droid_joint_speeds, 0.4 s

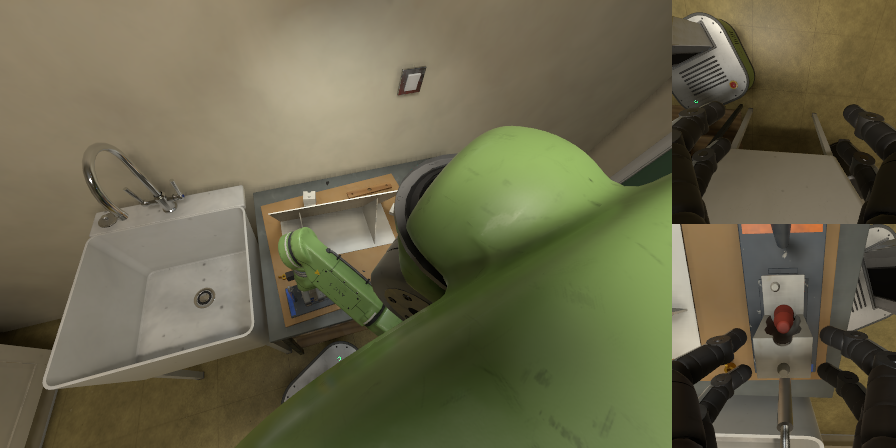R joints -10 -47 53 99 130 134 -15, 314 -158 114, 0 0 -100, -91 41 -1, 61, tips 18 -39 146, 18 38 146, -18 39 146, -18 -39 146. L joints 75 -63 83 85 132 132 -58, 143 435 163, 0 0 -100, 42 91 0, 101, tips 18 58 147, 18 -58 147, -18 -58 147, -18 59 147. Torso joints 809. Base. Camera 82 -47 842, 39 -37 -84, -68 -73 0

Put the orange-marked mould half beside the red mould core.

[0.02, -0.23, 0.58, -0.05, -0.42, 0.54, -0.38, 0.51, 0.000, 0.000, 0.000, 0.000, 0.000, 0.000, 0.000, 0.000, 0.000, 0.000, 0.000, 0.000, 0.00, 0.00, 0.00, 0.00, 0.00, 0.00, 0.00, 0.20, 0.000, 0.000, 0.000, 0.000, 0.000, 0.000, 0.000, 0.000, 0.000, 0.000, 0.000, 0.000, 0.000, 0.000, 0.000, 0.000]
